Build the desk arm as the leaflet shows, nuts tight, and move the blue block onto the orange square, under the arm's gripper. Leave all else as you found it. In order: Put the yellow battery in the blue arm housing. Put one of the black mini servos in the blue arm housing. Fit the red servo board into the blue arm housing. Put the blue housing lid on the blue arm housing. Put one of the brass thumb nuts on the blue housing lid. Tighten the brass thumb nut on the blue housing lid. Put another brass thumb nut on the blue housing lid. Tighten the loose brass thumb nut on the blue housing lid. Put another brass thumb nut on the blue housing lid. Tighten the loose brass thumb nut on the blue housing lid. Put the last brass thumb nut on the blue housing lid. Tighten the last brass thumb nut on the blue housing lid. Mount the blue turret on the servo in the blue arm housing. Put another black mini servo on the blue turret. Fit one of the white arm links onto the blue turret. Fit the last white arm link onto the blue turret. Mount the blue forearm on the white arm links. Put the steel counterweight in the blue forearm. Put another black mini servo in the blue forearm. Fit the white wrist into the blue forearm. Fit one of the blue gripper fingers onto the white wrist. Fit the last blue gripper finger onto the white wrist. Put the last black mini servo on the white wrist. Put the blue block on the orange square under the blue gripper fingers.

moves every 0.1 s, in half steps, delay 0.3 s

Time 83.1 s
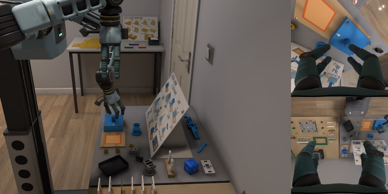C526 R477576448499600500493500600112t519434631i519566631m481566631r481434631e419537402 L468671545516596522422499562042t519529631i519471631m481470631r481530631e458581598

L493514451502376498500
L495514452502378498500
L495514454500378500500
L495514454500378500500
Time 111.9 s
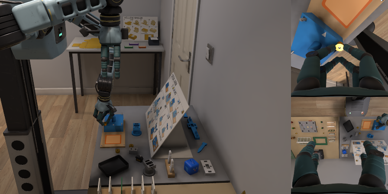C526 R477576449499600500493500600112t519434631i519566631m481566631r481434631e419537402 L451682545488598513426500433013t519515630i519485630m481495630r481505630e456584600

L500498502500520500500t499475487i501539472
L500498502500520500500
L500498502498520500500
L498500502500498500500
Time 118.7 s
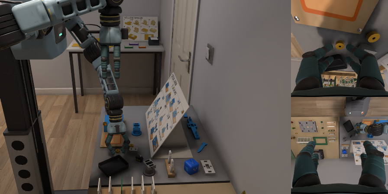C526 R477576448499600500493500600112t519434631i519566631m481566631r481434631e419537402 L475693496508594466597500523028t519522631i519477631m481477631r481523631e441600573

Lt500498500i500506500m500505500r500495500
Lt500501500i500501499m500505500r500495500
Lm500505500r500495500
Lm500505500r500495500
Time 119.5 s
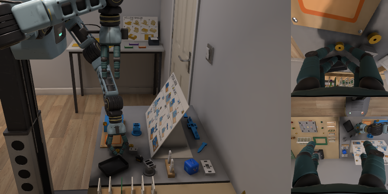C526 R477576448499600500493500600112t519434631i519566631m481566631r481434631e419537402 L475693496508594467597500523020t519518631i519482631m481489631r481511631e441600572

Lt500493497i500510496m500509495r500491495
Lt500492497i500512496m500510494r500490494
Li500512496r500490495
Lt500493498m500510495
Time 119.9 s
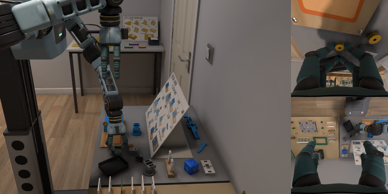C526 R477576448499600500493500600112t519434631i519566631m481566631r481434631e419537402 L475693496508594467597500523018t519517631i519483631m481493631r481507631e441600572

Li500512496
Lr500490495
Lt500492498i500513495m500511495r500489495
hold
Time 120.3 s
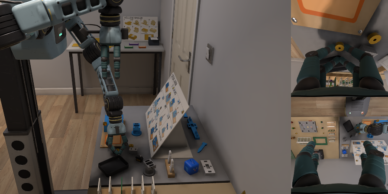C526 R477576448499600500493500600112t519434631i519566631m481566631r481434631e419537402 L475694496508594467597500523016t519516630i519484631m481494630r481506630e441600572

Lt500492497
L498494504i500514494m500512494r500488494
L499474514t500491497i500515494
L500454528500498500500m500513494r500487494
L502444564500496502500t500491497i500516494
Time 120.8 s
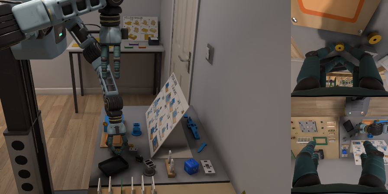C526 R477576448499600500493500600112t519434631i519566631m481566631r481434631e419537402 L475694496508594467597500523015t519516630i519484631m481494630r481506630e441600572

L504444596500494502500t500489496i500518493m500515492r500485492
L504448625498494504500t500488495i500520491m500517490r500483490
L505450635498494504500r500482490e506474643
L505452639498492504500e499466638
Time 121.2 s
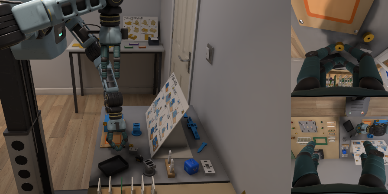C526 R477576448499600501493499600112t519434631i519566631m481566631r481434631e419537402 L475687501509594467597500524015t519516630i519484631m481495630r481506630e444600585

L505456639500492504500
L503470631500492504500
L502486614
L501496580500496502500
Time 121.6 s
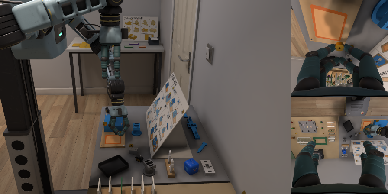C526 R477576449499600500493500600112t519434631i519566631m481566631r481434631e419537402 L476680522509594466596501528015t519515630i519484631m481495630r481505630e444595607

L501500546
hold
hold
hold
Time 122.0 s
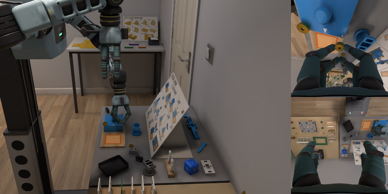C526 R477576449499600500493500600112t519434631i519566631m481566631r481434631e419537402 L477677537509594466595502531015t519515630i519484631m481495630r481505630e441592617

hold
hold
L498500502
L496502502
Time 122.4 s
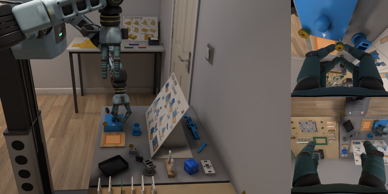C526 R477576448499600500493500600112t519434631i519566631m481566631r481434631e419537402 L477677539509594467595503531015t519515630i519484631m481495630r481505630e441592619

L496506500
L496510500
L498512500
L498514502
L498514502
L496516502
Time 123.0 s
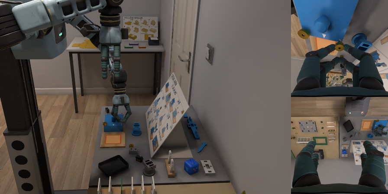C526 R477576449499600500493500600112t519434631i519566631m481566631r481434631e419537402 L477678539509594467595503531015t519515630i519484631m481495630r481505630e441592618

hold
hold
hold
hold
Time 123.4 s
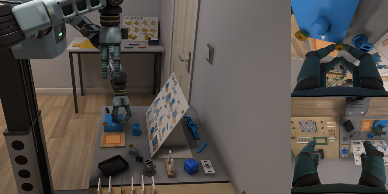C526 R477576449499600500493500600112t519434631i519566631m481566631r481434631e419537402 L477681539509594467595503531015t519515630i519484630m481495630r481505630e440593617

Lt500493498i500512496m500511495r500489495
Lt500499499i500502499m500502499r500498499
Lt500502500i500498500m500498500r500502500
Lt500503500i500496500m500496500r500504500
Lt500503500i500496500
Li500498500
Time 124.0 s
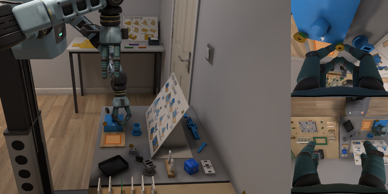C526 R477576449499600500493500600112t519434631i519566631m481566631r481434631e419537402 L477681539509594467595502531017t519517630i519484631m481494630r481506630e440593617

L500500502i500501500
Lt500499500i500501500m500492500r500508500
Lm500491501r500509501
Li500499501m500492501
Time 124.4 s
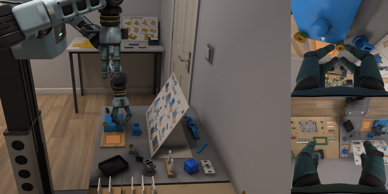C526 R477576448499600500493500600112t519434631i519566631m481566631r481434631e419537402 L477681539509594467595503531023t519520630i519481631m481491630r481510630e440593617

Lt500500501r500505501
Lm500497500
hold
Lm500499500
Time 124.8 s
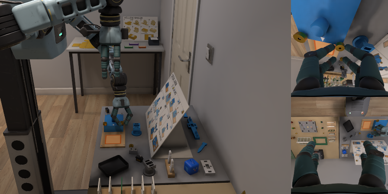C526 R477576449499600500493500600112t519434631i519566631m481566631r481434631e419537402 L477681539509594467595503531022t519519630i519481631m481483631r481517631e440593617

hold
L493500508506500500500
L482500523524500504500
L474502526536498506500
L469500508532496506500
L473500478520494503500
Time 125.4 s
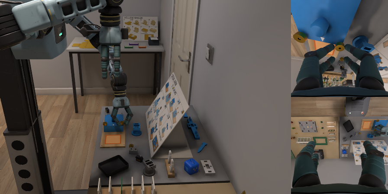C526 R477576449499600500493500600112t519434631i519566631m481566631r481434631e419537402 L477681539508594467595502532023t519520631i519480631m481481631r481519631e440593617

L491498449510494501500e519510449
L512498441504494500500
L535498450500494500500t499494499
L548498475498494502500t498489498
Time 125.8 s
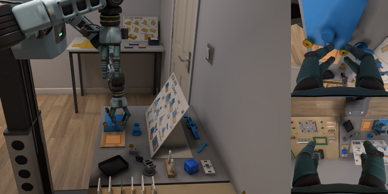C526 R477576449499600500493500600112t519434631i519566631m481566631r481434631e419537402 L473682541506598482594500533024t519521632i519480631m481481631r481519631e442594614

L547498511500494500500t499489497
L535498540498494500500t500497499
L510500565500492500500t500501500
L483500567498492500500
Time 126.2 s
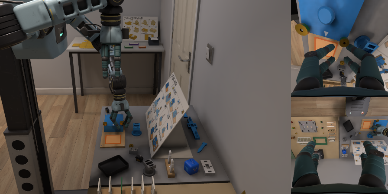C526 R477576448499600500493500600112t519434631i519566631m481566631r481434631e419537402 L478682534506599484593500537023t518519631i519480631m481481631r481519631e446594606

L459502549500492500500
L447502520500494498500i500511497
L449500483500494500500i500509497
L465500458502494500500i500503499
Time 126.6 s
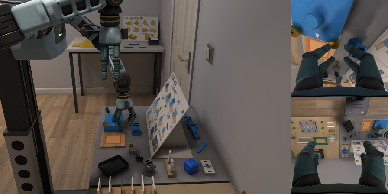C526 R477576448500600500493500600112t519434631i519566631m481566631r481434631e419537402 L480682540507598484592501540031t518519631i519471633m481481631r481519631e444593611

L490498439500494500500
L518498441500494500500i500499501
L543498453498494500500
L550500479498494500500t499490498
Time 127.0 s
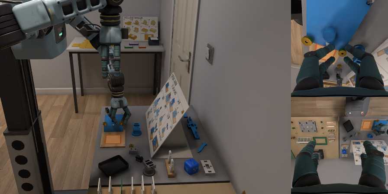C526 R477576449499600500493500600112t519434631i519566631m481566631r481434631e419537402 L473682541508599485590500544023t519521631i519482630m481481631r481519631e442595612

L547498517500492500500t500490498e514488497
L529496544t500497500e504484524
L504498566500492500500t500500501e493486546
L476500565t500502501e480490555
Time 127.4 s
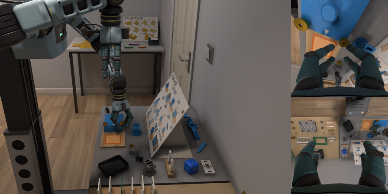C526 R478576449499600500493500600112t519434631i519566631m481566631r481434631e419537402 L478682535508599485589500546024t518521631i519481631m481481631r481519631e444596606

L453502545500492500500i500504499
L445502514500494500500i500511498
L451500477500494500500i500509498
L471500454500494500500i500503499
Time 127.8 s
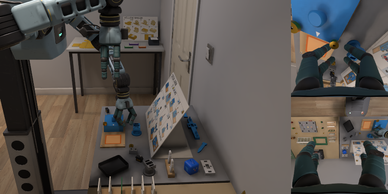C526 R477576448500600500493500600112t519434631i519566631m481566631r481434631e419537402 L480682542509598485586500550031t519519631i519472633m481481631r481519631e442594613

L498498438500492500500i500500499
L524498443500492500500i500499500
L547498459498494500500t499496499
L553500488498494500500t498489498
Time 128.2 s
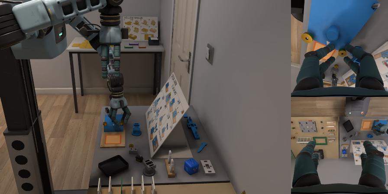C526 R477576449499600500493500600112t519434631i519566631m481566631r481434631e419537402 L474682541509599486585500553023t519521632i519482631m481481631r481519631e441596612

L545498523500494500500t499490497
L525496548500494498500t500497499
L496498566498494498500t500501500
L470500560498492498500
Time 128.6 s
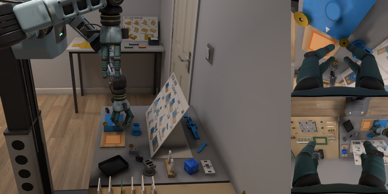C526 R478576448499600500493500600112t519434631i519566631m481566631r481434631e419537402 L480682535509599486582500557022t518520631i519481631m481481631r481519631e444596606

L447502541500492500500e479498543
L443502508500494500500i500511498
L454500473500494500500i500509498
L475500450500494500500i500503499
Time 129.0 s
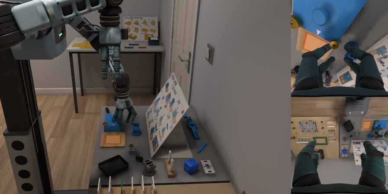C526 R477576448499600500493499600112t519434631i519566631m481566631r481434631e419537402 L481681542511598485581500559031t518519631i519471633m481481631r481519631e442595611

L504500438502494500500
L532500446500494500500i500499500
L550498465498494500500
L553498494498494502500t499489498
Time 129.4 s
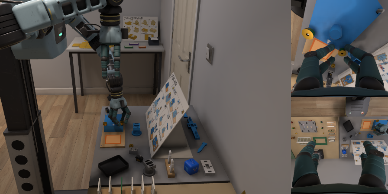C526 R477576449499600500493500600112t519434631i519566631m481566631r481434631e419537402 L474682541511598486578500562022t518519631i519482631m481481631r481519631e440597613

L542498527500492500500t499490498
L519498551t500497500
L488500565500492500500t500501500
L462498558498494500500
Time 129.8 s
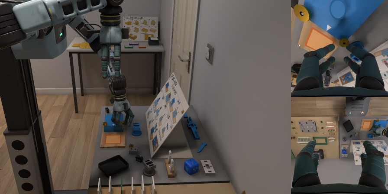C526 R478576448499600500493500600112t519434631i519566631m481566631r481434631e419537402 L481682536511599487576500565022t519520631i519481631m481481631r481519631e443597606

L446502534500492500500
L446500502500494500500i500510498
L458500467500494500500i500508499
L481500449500494500500i500503500
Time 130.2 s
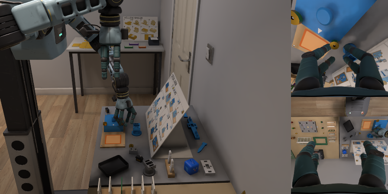C526 R477576448499600500493500600112t519434631i519566631m481566631r481434631e419537402 L480682543512598487573500568030t518519631i519472632m481481631r481519631e439596614

L512500441500494500500i500501500e520508445
L537498450500492500500i500499500
L556496472t499496500
L554498500498494500500t499490499
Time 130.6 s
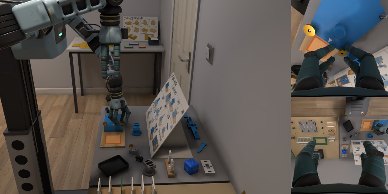C526 R477576449499600500493500600112t519434631i519566631m481566631r481434631e419537402 L474682540512599488570500571023t519521631i519482631m481481631r481519631e439599610

L538498531500494500500t499490499
L512498553500492498500t500497499
L482500563t500501500
L456500553498492498500
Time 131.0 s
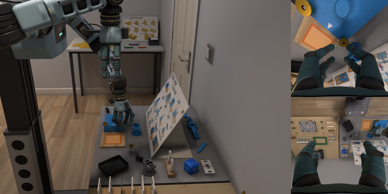C526 R478576448499600500493500600112t519434631i519566631m481566631r481434631e419537402 L482682536512599488568500573023t519520631i519481631m481481631r481519631e442598606

L442502528500494500500
L444502502500494500500i500511498
hold
L479500489i500503500
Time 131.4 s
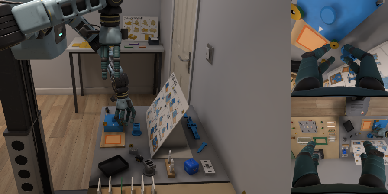C526 R477576448499600500493500600112t519434631i519566631m481566631r481434631e419537402 L480682544514598488565500576031t519519631i519472632m481481631r481519631e438597613

Li500500501
Li500499500
hold
hold
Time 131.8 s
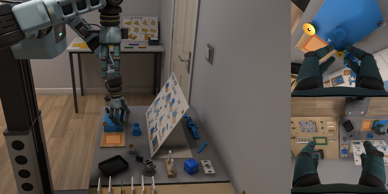C526 R477576449499600500493500600112t519434631i519566631m481566631r481434631e419537402 L474682543514598489563500577022t519520631i519481631m481481631r481519631e437598614

L497500484500498500500
L500500464500496500500
L517500449500494500500
L539498451500492500500
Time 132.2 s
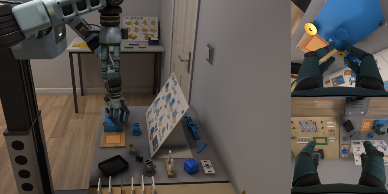C526 R477576449499600500493500600112t519434631i519566631m481566631r481434631e419537402 L474682543514598489563500577023t519520631i519481631m481481631r481519631e437598613

L556496472
L560498496498494500500t499492499
L542498527500494500500t499489498e513486511
L517498549500492500500
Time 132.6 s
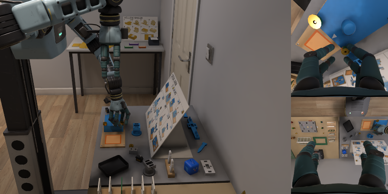C526 R477576449500600500493500600112t519434631i519566631m481566631r481434631e419537402 L477682538514599490560500580032t520529633i519481631m481481631r481519631e439600606

L484498561500492498500t500499500
L456498555t500501500
L440502530500494500500t500502500
L440502500500494500500i500510498
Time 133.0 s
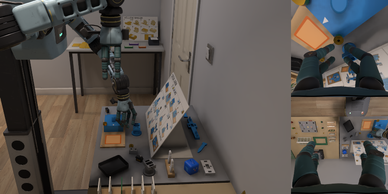C526 R478576448499600501493499600112t519434631i519566631m481566631r481434631e419537402 L484682540514599490558500582021t519518631i519480631m481481631r481519631e440598609

L460502467500494500500i500511498
L483500449500494500500i500504499
L518500443500494500500i500501500
L541498453500492500500i500499500
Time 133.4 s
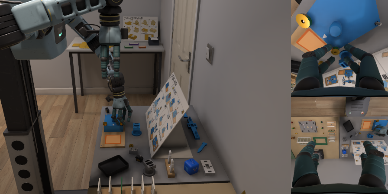C526 R477576449500600500493500600112t519434631i519566631m481566631r481434631e419537402 L476682544515598490555500584024t519520631i519479631m481481631r481519631e436599613

L558496480
L558498504498494500500t499491499
L538498533498494500500t499489498
L512498553500492500500t499495499
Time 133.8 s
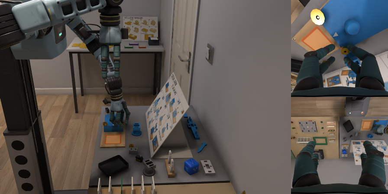C526 R477576449500600500493500600112t519434631i519566631m481566631r481434631e419537402 L478682538515599492551499586031t520529632i519481631m481481631r481519631e439600605

L476498559500492498500t499500500
L450498551
L438500522500494500500e478502533
L442502492500494500500i500510498e485506507
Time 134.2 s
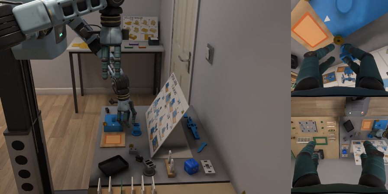C526 R478576448499600501493499600112t519434631i519566631m481566631r481434631e419537402 L484682540515599492549500587021t519518631i519481631m481481631r481519631e440599607

L464502464500494500500t501501500i500511498
L490500447500492500500i500504500
L522500447i500501500
L547498457500494500500i500499500
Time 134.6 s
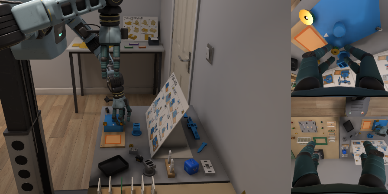C526 R477576449500600500493500600112t519434631i519566631m481566631r481434631e419537402 L476682544516598492545500589024t518519631i519479631m481481631r481519631e436600612

L559496486498494500500t499498500i500499500
L557498512498494500500t498491499
L533500538498492500500t498488498
L506498555t499495499
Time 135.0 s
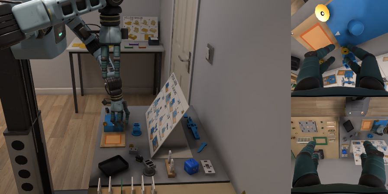C526 R477576449500600500493500600112t519434631i519566631m481566631r481434631e419537402 L478682538516599494541499591031t520529632i519481631m481481631r481519631e438601605

L470498554500492498500t500500499
L445498544t500502500
L435502516500492500500
L443502488500494500500i500510498
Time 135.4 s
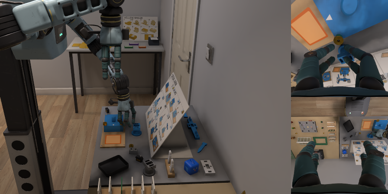C526 R478576448499600501493499600112t519434631i519566631m481566631r481434631e419537402 L484682542516599493538500592020t518517631i519481631m481481631r481519631e438600609

L469502460500494500500i500511498
L496500446500494500500i500504499
L529500450500494500500i500501500
L553498463500492500500i500499500e531496450
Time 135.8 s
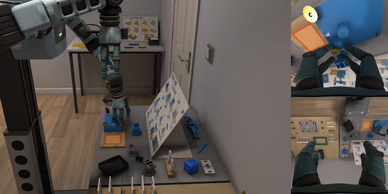C526 R477576449500600500493500600112t519434631i519566631m481566631r481434631e419537402 L475682544517598493534500594024t518519631i519479631m481481631r481519631e434601611

L563496494t500498500
L557498518498494500500t499491499
L529500542500494500500t499489498i500499500
L500498556500492500500
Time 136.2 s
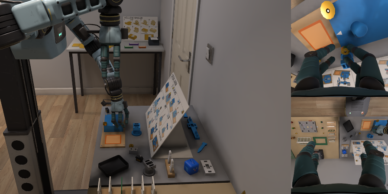C526 R477576449500600500493500600112t519434631i519566631m481566631r481434631e419537402 L479682539517599495531499595031t519529632i519482631m481481631r481519631e437602604

L464496552t500499500
L441498538498494498500t500502500
L435500510500494500500
L445502482502494500500i500511498
